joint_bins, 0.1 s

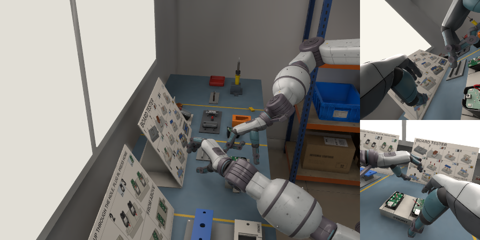R joints 91 52 -93 120 18 -49 100, 674 -55 861, 14 42 -90, 99 2 16, 81, tips 22 -12 152, 22 124 154, 8 54 93. L joints 47 19 -21 96 64 -34 -47, 830 30 888, 59 -40 -70, -40 61 -68, 57, tips 21 -19 153, 30 -97 155, 5 -97 154. Torso joints 462. Base. Camera 709 1095 1660, 15 -86 -49, -99 -17 0

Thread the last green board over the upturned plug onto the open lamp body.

129 128 128 129 129 128 127 147 128 131 128 128 125 128 128 128 128 128 128 128 128 128 128 128 122 128 128 128 128 128 128 128 128 128 128 128 128 128
